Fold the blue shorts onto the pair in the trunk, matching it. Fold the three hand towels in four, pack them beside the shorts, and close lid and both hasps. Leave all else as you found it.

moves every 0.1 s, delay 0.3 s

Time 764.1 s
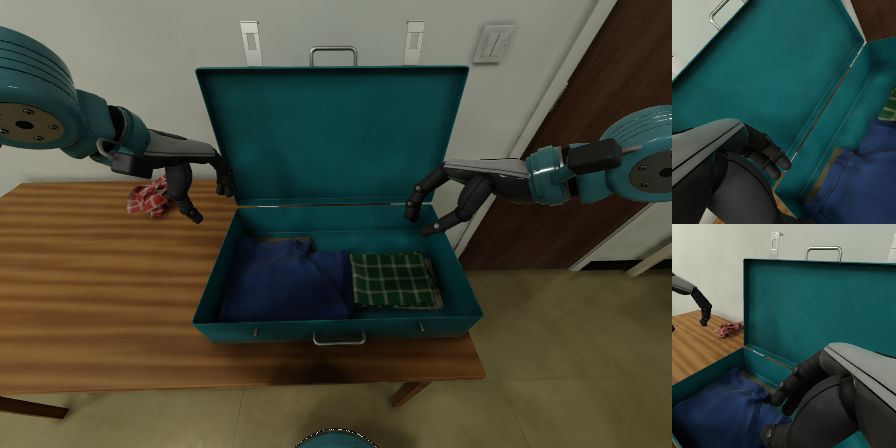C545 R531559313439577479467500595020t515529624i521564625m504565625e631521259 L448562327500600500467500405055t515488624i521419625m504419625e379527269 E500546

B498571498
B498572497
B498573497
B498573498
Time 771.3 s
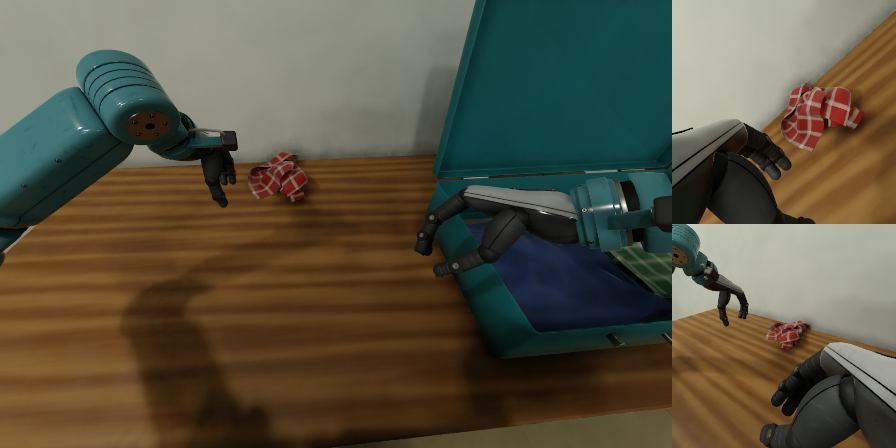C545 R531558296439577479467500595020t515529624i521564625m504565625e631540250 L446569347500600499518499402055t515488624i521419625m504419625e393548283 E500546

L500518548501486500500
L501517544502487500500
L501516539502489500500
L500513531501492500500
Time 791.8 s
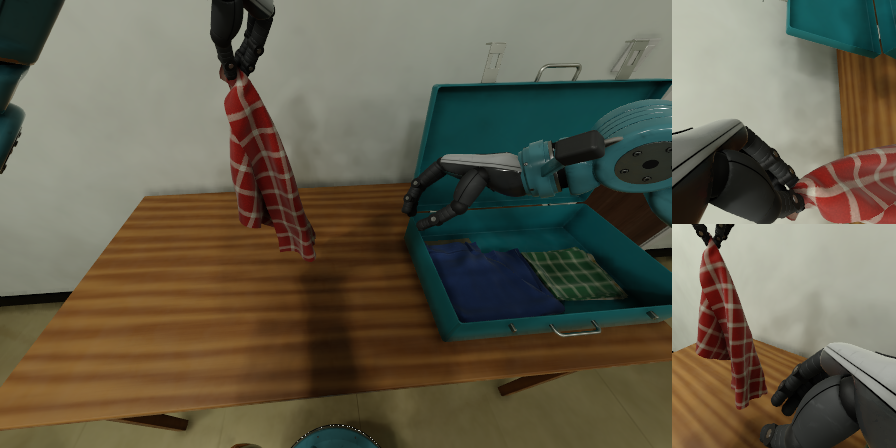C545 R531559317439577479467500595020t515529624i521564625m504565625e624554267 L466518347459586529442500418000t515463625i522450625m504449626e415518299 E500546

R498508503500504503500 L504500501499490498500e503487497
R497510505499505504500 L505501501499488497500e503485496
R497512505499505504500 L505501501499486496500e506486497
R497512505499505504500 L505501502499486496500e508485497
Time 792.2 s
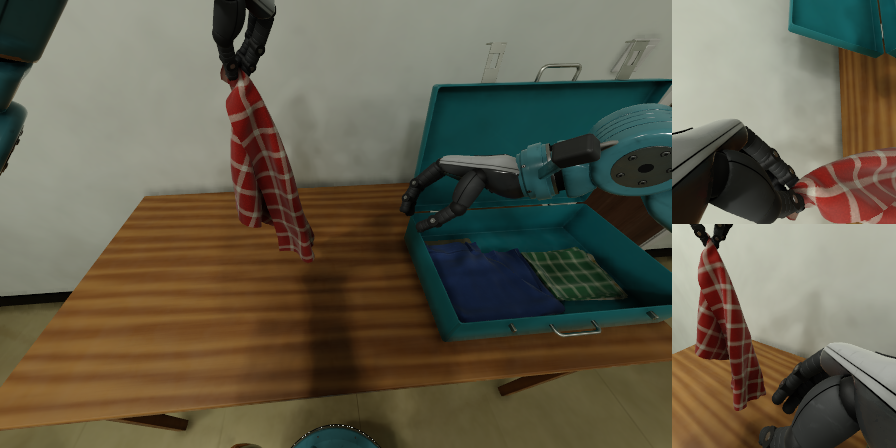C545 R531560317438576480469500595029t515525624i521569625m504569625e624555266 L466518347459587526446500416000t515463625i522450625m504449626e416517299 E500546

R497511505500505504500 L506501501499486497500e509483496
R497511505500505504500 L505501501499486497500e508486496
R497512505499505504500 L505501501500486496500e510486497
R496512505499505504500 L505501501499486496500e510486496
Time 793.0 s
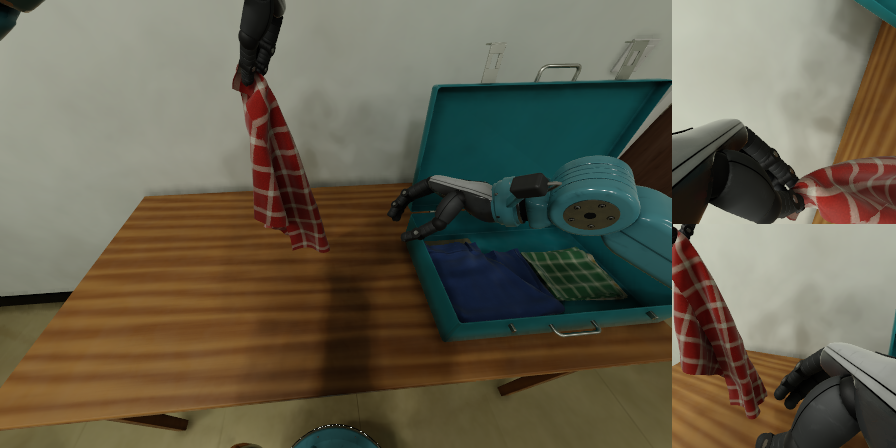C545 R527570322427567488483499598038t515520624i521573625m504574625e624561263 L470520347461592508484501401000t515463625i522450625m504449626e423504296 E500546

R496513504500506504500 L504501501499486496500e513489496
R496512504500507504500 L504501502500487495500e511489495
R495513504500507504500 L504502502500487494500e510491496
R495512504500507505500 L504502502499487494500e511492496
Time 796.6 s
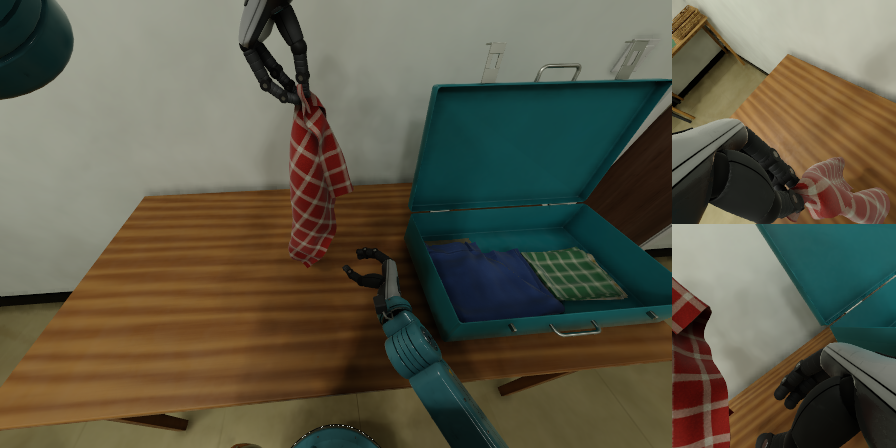C545 R511613333426528562564499577038t515520624i521573625m504574625e568612224 L485527351538592505592463491000t514463625i522450625m504449626e447495293 E500546

hold
hold
R501500500
hold
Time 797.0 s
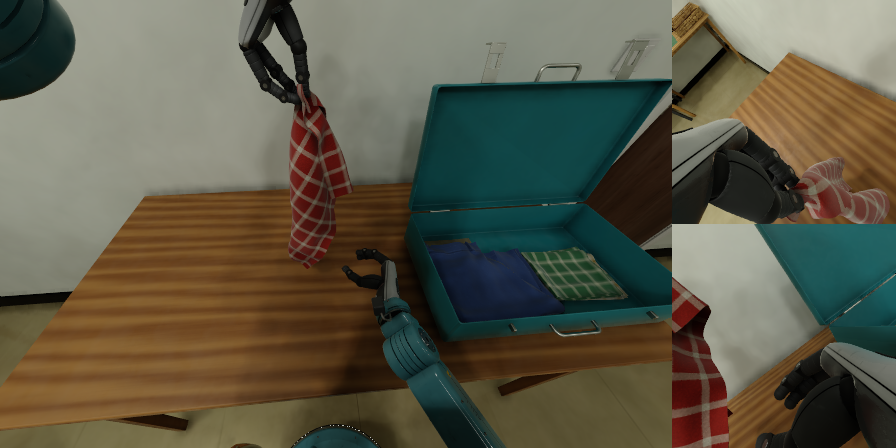C545 R511613333426528562564499577038t515520624i521573625m504574625e568612224 L485527351538592505592462492000t514463625i522450625m504449626e447495293 E500546

hold
hold
hold
hold
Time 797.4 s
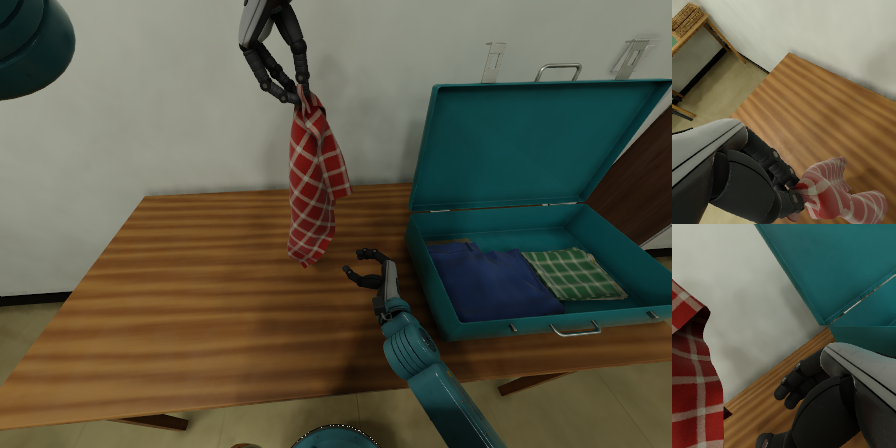C545 R511613333426528562564499577038t515520624i521573625m504574625e568612224 L485527351538592505592462492000t514463625i522450625m504449626e447495293 E500546

hold
hold
hold
hold
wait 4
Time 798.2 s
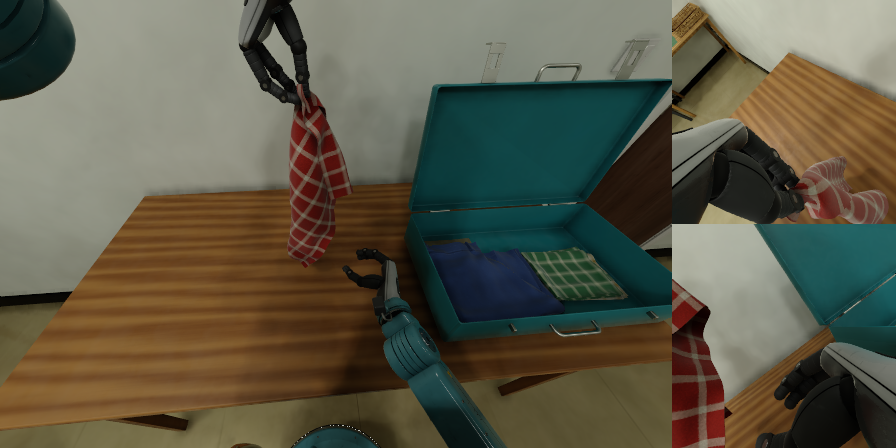C545 R511613333426528562564499577038t515520624i521573625m504574625e568612224 L485527351538592505592462492000t514463625i522450625m504449626e447495293 E500546

hold
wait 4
R501498505500497500500
R501497511500494499500
R502497516500490498500
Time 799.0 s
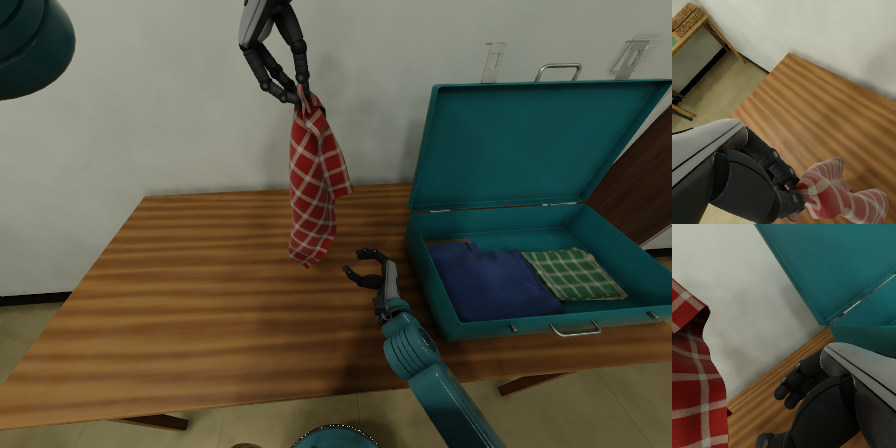C545 R511613333426528562564499577038t515520624i521573625m504574625e568612224 L485527351538592505592462492000t514463625i522450625m504449626e447495293 E500546

R502497519499488498500
R502496521499486497500
R501496521499486497500
R501498521500486497500
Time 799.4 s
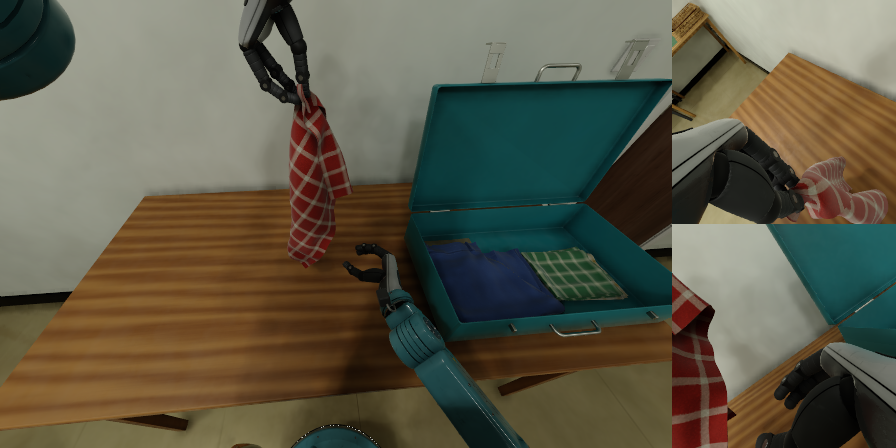C545 R511612337422528556558498582038t515520624i521573625m504574625e575611231 L485527351538592505592462492000t514463625i522450625m504449626e447495293 E500546

R500499521500486497500
R498499522501487498500
R496500522502487500500
R492501521503487501500
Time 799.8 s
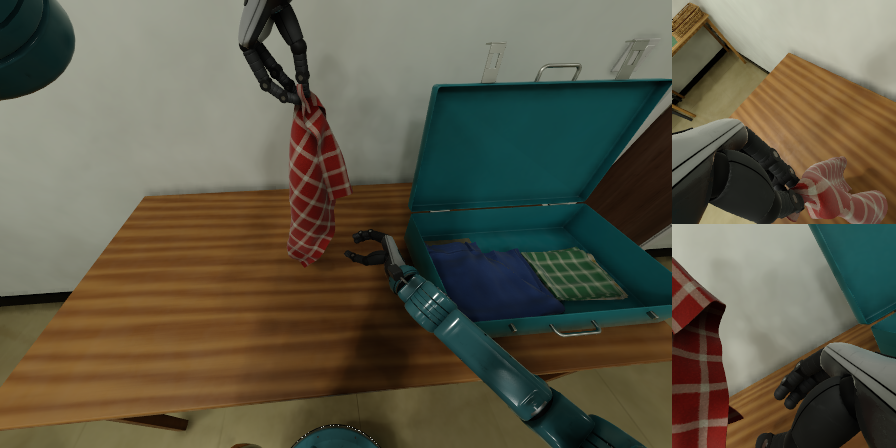C545 R511611345414532539540497591038t515520624i521573625m504574625e589604249 L485527351538592505592463492000t514463625i522450625m504449626e447495292 E500546

R490501520503487501500
R488501518503488500500
R488501517503489500500
R489501513502491500500
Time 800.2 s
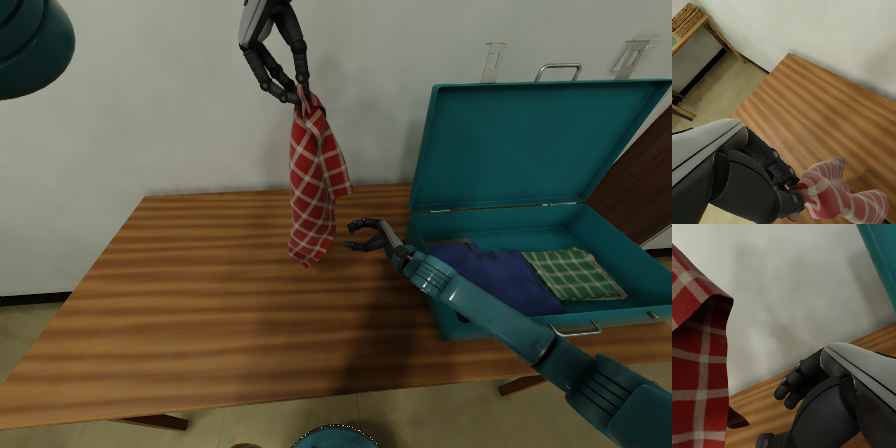C545 R509611353408532523522494597038t515520624i521573625m504574625e595594265 L485527351538592505592463492000t514463625i522450625m504449626e447495293 E500546

R492501509501494500500
R496501505
R498501501500499500500
hold
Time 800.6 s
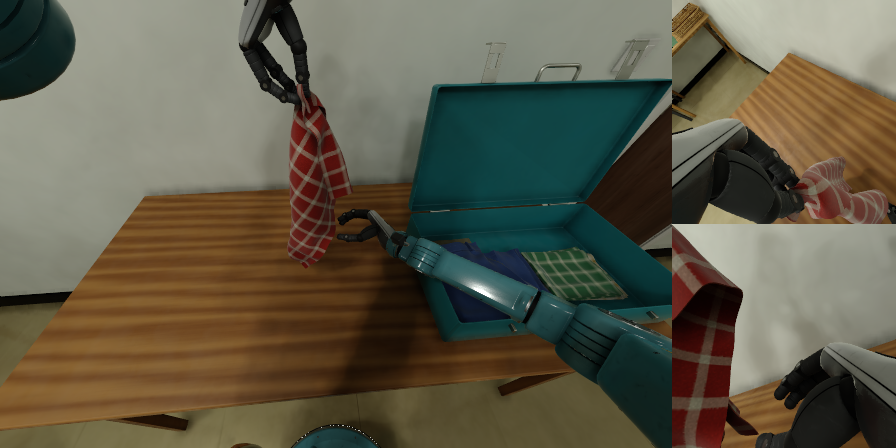C545 R503612360405530509506490599038t515520624i521573625m504574625e593584278 L485527351538592505592463492000t514463625i522450625m504449626e447495292 E500546

R500500500
R499500500
R497500500500500501500
R493501499
R489501500501500502500
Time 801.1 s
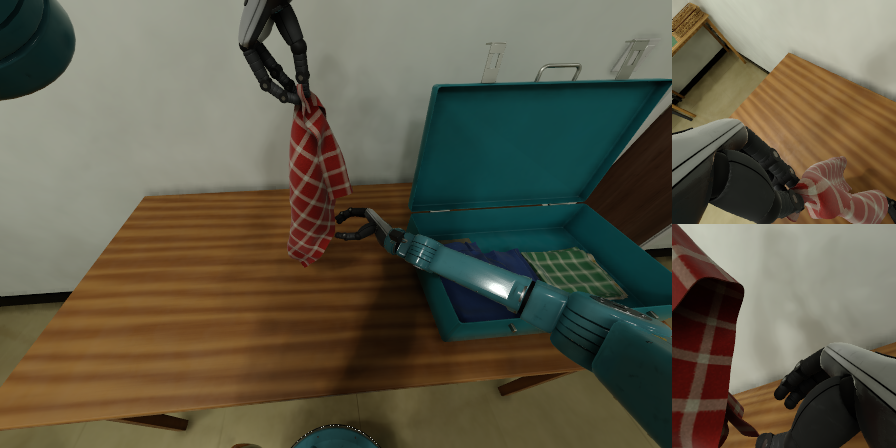C545 R502612361405530507504490599038t515520624i521573625m504574625e592582281 L485527351538592505592462492000t514463625i522450625m504449626e447495293 E500546

R485502500502500503500
R484501499502500503500
R484502499501500502500
R484501500501500503500
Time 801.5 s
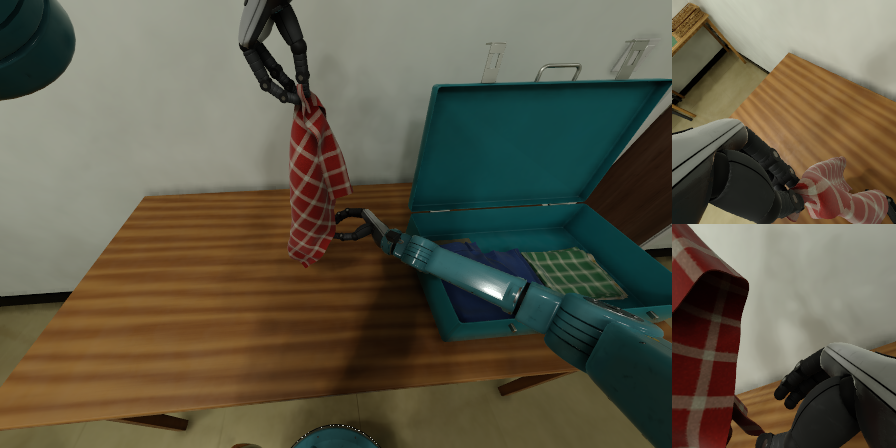C545 R500612361404529507504489599038t515520624i521573625m504574625e590584281 L485527351538592505592462492000t514463625i522450625m504449626e447495293 E500546

R484502499501499503500
R486502499501499502500
R488501500501500502500
R490501500
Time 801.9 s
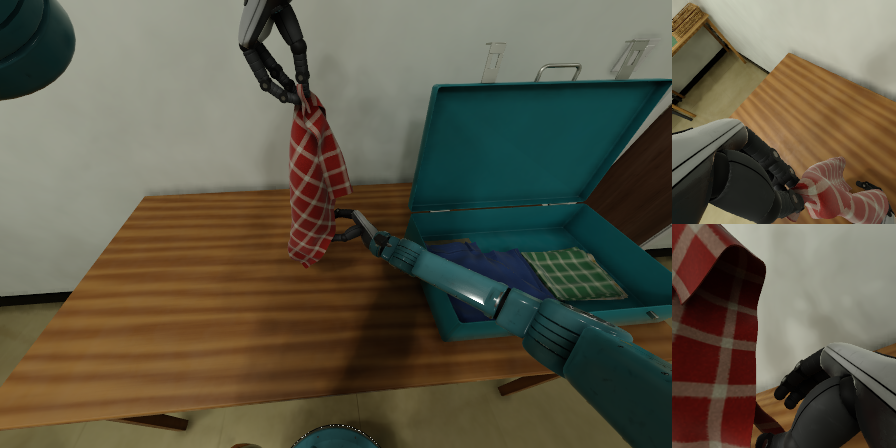C545 R493613360403524507504487599038t515520624i521573625m504574625e583588281 L485527351538592505592462492000t514463625i522450625m504449626e447495293 E500546

R493501500500500501500
R496500500500500501500
R499500500
hold
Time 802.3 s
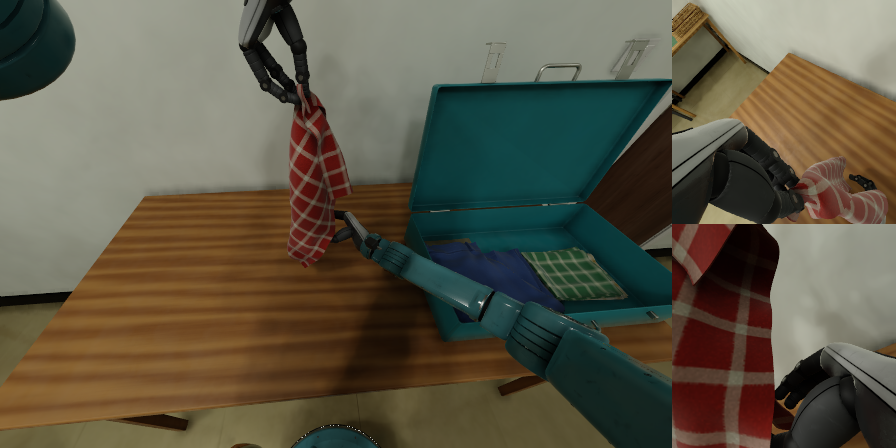C545 R487613360403521507504486599038t515520624i521573625m504574625e578590281 L485527351538592505592462492000t514463625i522450625m504449626e447495293 E500546

hold
Rt500505500i500496500m500495500
hold
Ri500496500
Rt500504500i500496500m500495500
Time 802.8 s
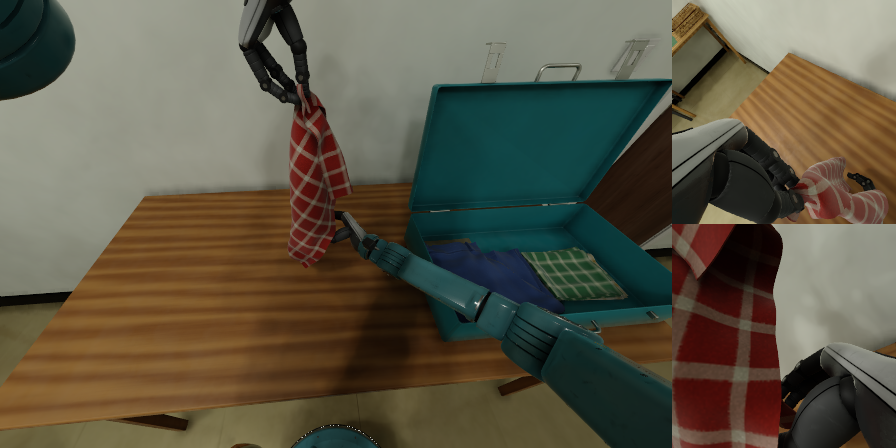C545 R486613360402521507504486599038t515520624i521573625m504574625e577590281 L485527351538592505592462492000t514463625i522450625m504449626e447495293 E500546

Rt500503500i500496500m500495500
Rt500503500i500496500m500495500
Rt500503500i500495500m500495500
Rt500504500i500495500m500495500
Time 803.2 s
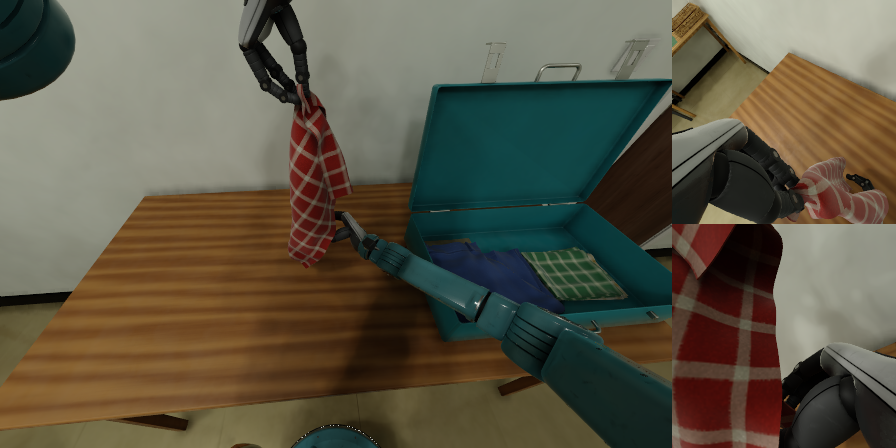C545 R487613360402521507504486599026t515526624i521568625m504567625e577590280 L485527351538592505592462492000t514463625i522450625m504449626e447495293 E500546

Ri500495500m500495500
Rt500504500i500495500m500495500
Rt500504500i500495500m500495500
Rt500504500i500495500m500495500
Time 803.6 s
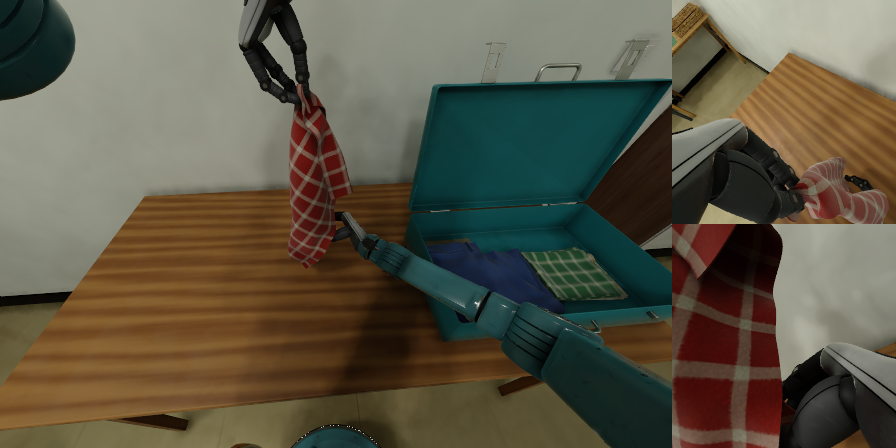C545 R487613360402521507504486599017t515530624i521562625m504561625e577590280 L485527351538592505592462492000t514463625i522450625m504449626e447495293 E500546

Rt500504500i500495500m500495500
Rt500504500i500495500m500495500
Rt500504500i500495500m500496500
Rt500504500i500496500
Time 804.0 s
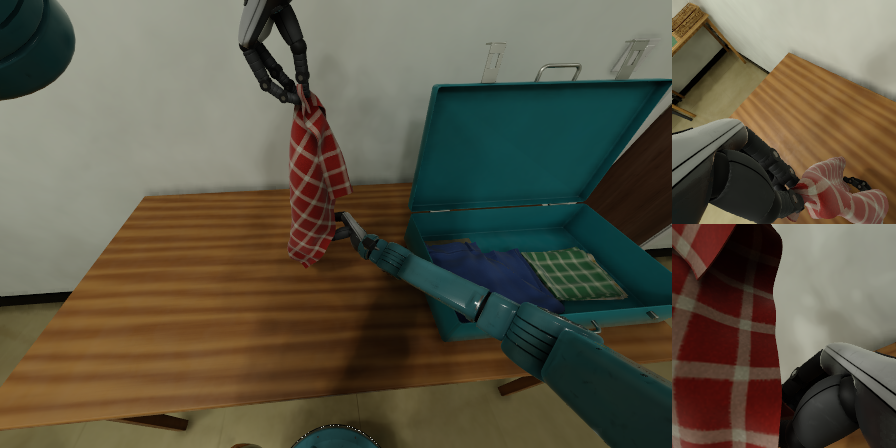C545 R487613360402521507504486599007t515534624i521556625m504555625e577590281 L485527351538592505592462492000t514463625i522450625m504449626e447495293 E500546

Rt500504500i500494499m500495500
Rt500505500
Rt500506499
Ri500495498
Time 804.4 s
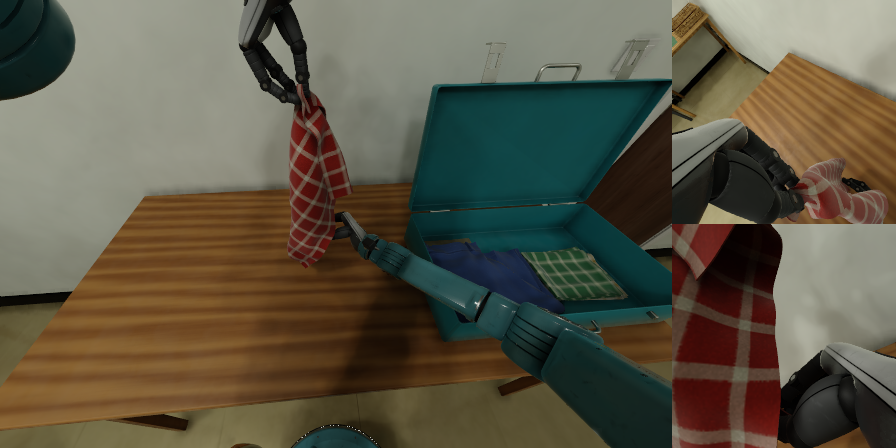C545 R487613360402521507504486599000t515537625i521552626m504551626e577590281 L485527351538592505592462492000t514463625i522450625m504449626e447495293 E500546

Rt501511496i499492497m500496497
Rt501514495i499490496m500495497
hold
hold
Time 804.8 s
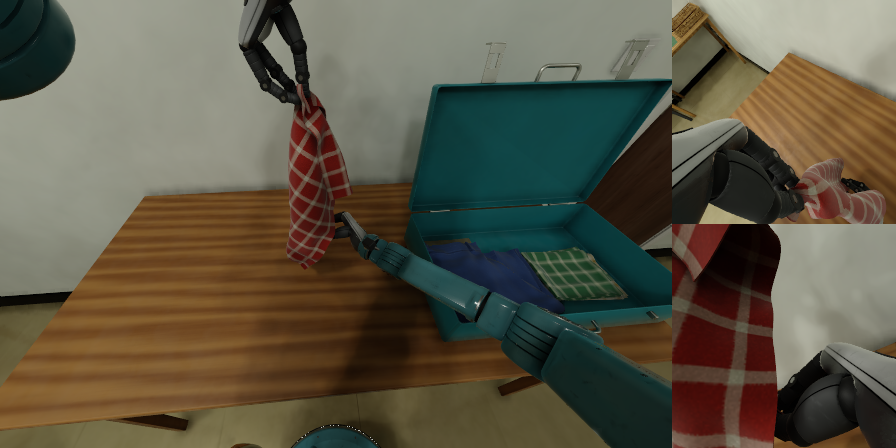C545 R487613360402521507504486599000t515537626i522551626m504549627e577590281 L485527351538592505592462492000t514463625i522450625m504449626e447495293 E500546

hold
hold
hold
hold
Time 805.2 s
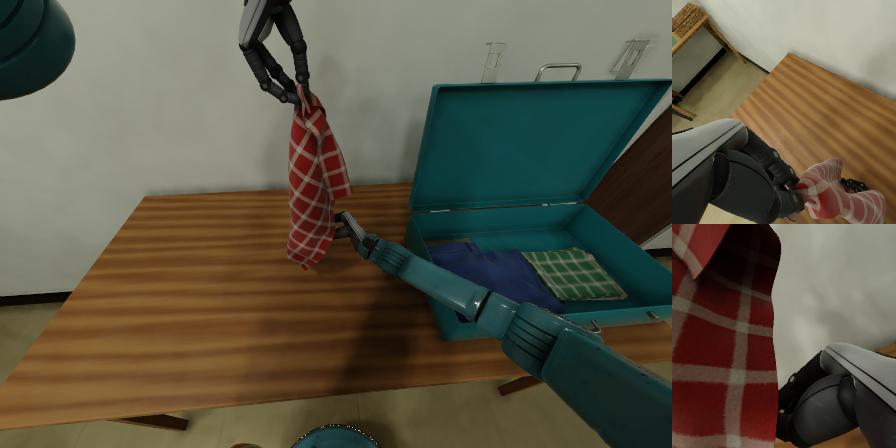C545 R487613360402521507504486599000t515537625i522550626m503549626e577590281 L485527351538592505592462492000t514463625i522450625m504449626e447495293 E500546

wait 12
R504498498500500498500 L496501498501502500500
R509496497501499495500 L492501496502506501500
R515494495501499492500 L487502494502509502500
R517492493500499490500 L485503493502512503500
R519490492500498489500 L484503492502513503500
R518490492500498488500 L484503492502513503500e474493493
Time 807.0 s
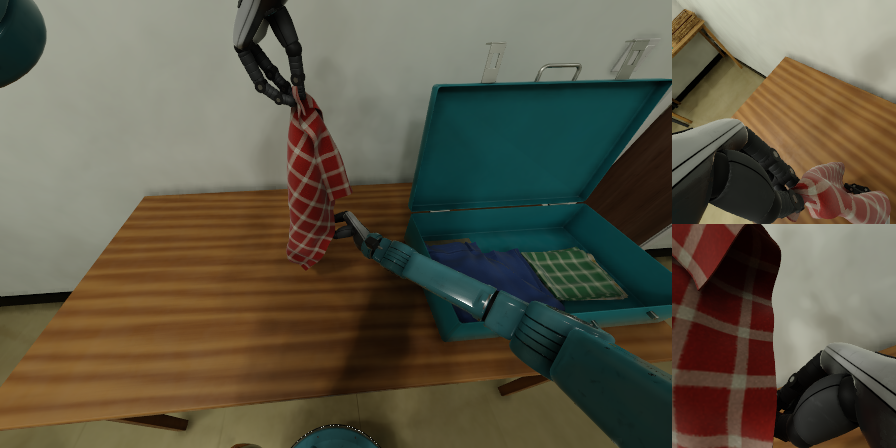C545 R489612359403525506502485599000t515537625i522550626m503549626e580589281 L482527350537593504592464486000t514463625i522450625m504449626e443495292 E500546

R518490492500498488500 L483505493502512503500e475491490
R517490492500499489500 L484505492502512503500e475493490
R517489493500499489500 L485505492501513502500
R516489492500498489500 L486506492501513503500
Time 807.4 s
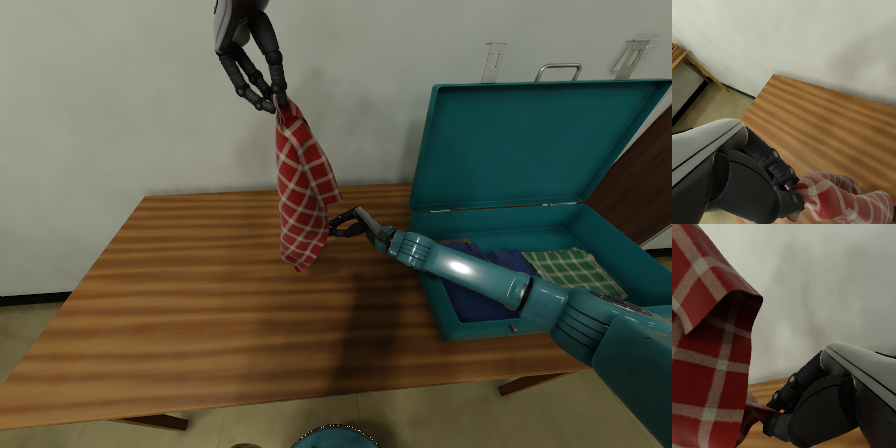C545 R497609356409541505498485599000t515537625i523550626m503549626e592581282 L476529346533594501589469468000t514463625i522450625m504449626e431493290 E500546

R516488493500498489500e518464508 L486506493502513503500
R515488492500498489500e516463507 L487506493502513503500
R515487492500498489500e513463506 L486507493502513502500
R514487492500498489500 L486508492502512503500
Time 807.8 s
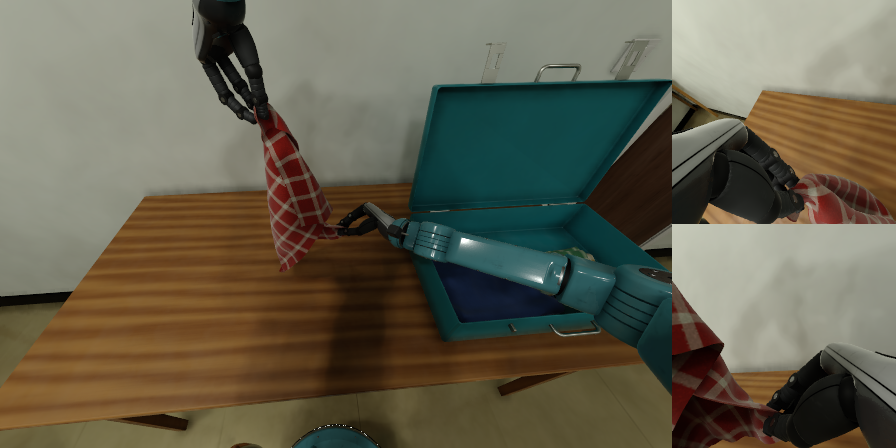C545 R504605353416555503494486599000t515537625i523550626m503549626e601570284 L469531343529596497583473451000t514463625i522450625m504449626e421491287 E500546

R514486492501498488500t501513496 L487508492502512503500
R514485492500499488500 L488509492502513503500
R514485492500499489500 L488510492502513502500
R513485492500498489500 L488511493502512502500
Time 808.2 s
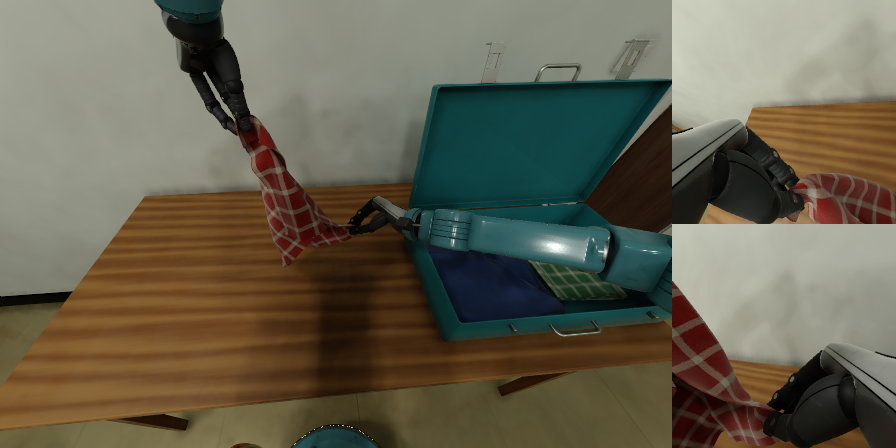C545 R511600349426567502490486599000t515537625i523550626m503549626e607555286 L463535340525597495574478436000t514463625i522450625m504449626e412493284 E500546

R512484492500498488500 L489511493502512503500
R512483492500498488500 L489511493502513503500
R511483492500499489500e502467497 L490512492502513503500
R510483492500499489500 L491512492502513503500
